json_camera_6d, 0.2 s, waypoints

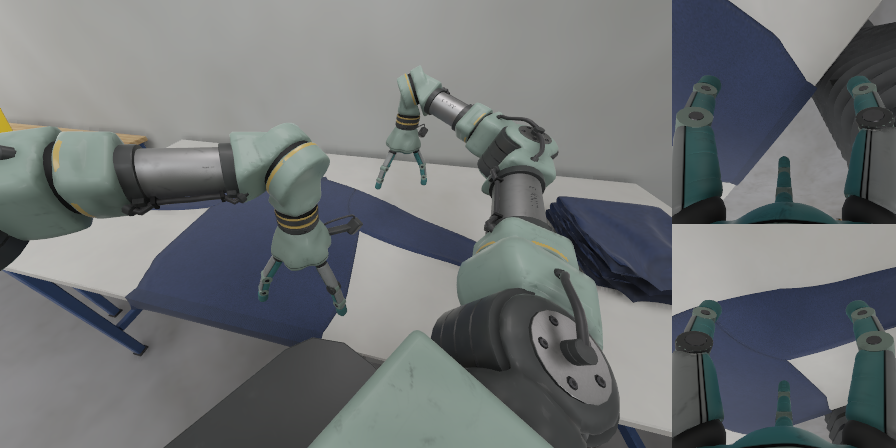R 189 -150 700, 0 75 66, 15 66 -74, 142, tips 0 -82 147, 70 41 147, -71 41 147. L -53 109 423, 1 75 66, 76 43 -49, 142, tips 0 82 147, 72 -41 147, -71 -41 147. Base. Head -41 41. Camera 490, 0 -75 -66
{"right": {"position": [0.189, -0.150, 0.700], "rotation": [0.988, -0.105, 0.111, 0.153, 0.656, -0.739], "gripper": 0.142, "thumb": [0.000, -0.082, 0.147], "index": [0.070, 0.041, 0.147], "middle": [-0.071, 0.041, 0.147]}, "left": {"position": [-0.053, 0.109, 0.423], "rotation": [0.651, -0.503, 0.569, 0.759, 0.426, -0.492], "gripper": 0.142, "thumb": [0.000, 0.082, 0.147], "index": [0.072, -0.041, 0.147], "middle": [-0.071, -0.041, 0.147]}, "base": [0.000, 0.000, 0.000], "head": [-0.708, 0.717]}

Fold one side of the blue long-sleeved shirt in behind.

{"right": {"position": [0.190, -0.150, 0.700], "rotation": [0.988, -0.104, 0.111, 0.152, 0.656, -0.739], "gripper": 0.142, "thumb": [0.000, -0.082, 0.147], "index": [0.071, 0.040, 0.146], "middle": [-0.070, 0.041, 0.147]}, "left": {"position": [-0.053, 0.109, 0.423], "rotation": [0.651, -0.502, 0.569, 0.759, 0.426, -0.492], "gripper": 0.142, "thumb": [0.000, 0.082, 0.147], "index": [0.072, -0.041, 0.147], "middle": [-0.071, -0.041, 0.147]}, "base": [-0.026, -0.053, 0.128], "head": [-0.708, 0.717]}
